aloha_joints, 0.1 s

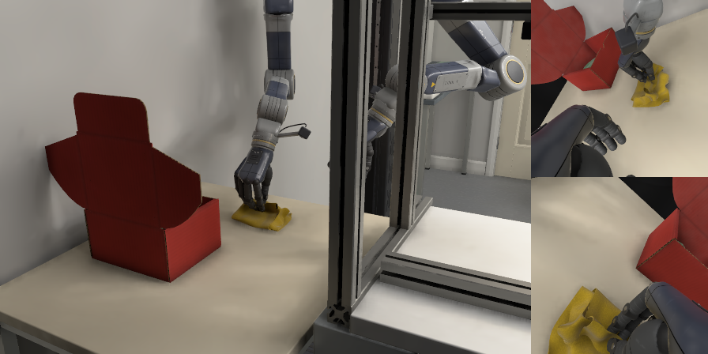R joints -36 -2 10 87 -15 -56 31, 419 -80 38, -9 0 -100, 100 1 -9, 0, tips 14 37 125, 22 52 126, 4 51 126, -12 47 122, -28 49 110. L joints -83 -34 59 110 42 -56 -23, 365 133 133, 0 0 -100, -67 74 0, 39, tips 15 -20 124, 21 -74 125, 4 -74 125, -13 -75 122, -28 -76 109. Torso joints 742. Base. Camera 1452 559 549, -81 -49 -34, -51 86 -3
[-1.450, -0.587, 1.031, 1.918, 0.726, -0.981, -0.394, 0.41, 0.015, -0.020, 0.124, 0.021, -0.074, 0.125, 0.004, -0.074, 0.125, -0.013, -0.075, 0.122, -0.028, -0.076, 0.109, -0.621, -0.040, 0.174, 1.513, -0.269, -0.978, 0.538, 0.00, 0.014, 0.037, 0.125, 0.022, 0.052, 0.126, 0.004, 0.051, 0.126, -0.012, 0.047, 0.122, -0.028, 0.049, 0.110, 0.742, 0.000, 0.000, 0.000]

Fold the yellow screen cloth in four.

[-1.450, -0.586, 1.032, 1.918, 0.726, -0.981, -0.394, 0.41, 0.015, -0.020, 0.124, 0.021, -0.073, 0.125, 0.004, -0.074, 0.125, -0.013, -0.075, 0.122, -0.028, -0.077, 0.109, -0.627, -0.058, 0.164, 1.496, -0.304, -0.921, 0.581, 0.00, 0.016, 0.048, 0.121, 0.021, 0.045, 0.123, 0.004, 0.048, 0.124, -0.012, 0.048, 0.122, -0.028, 0.049, 0.110, 0.742, 0.000, 0.000, 0.000]
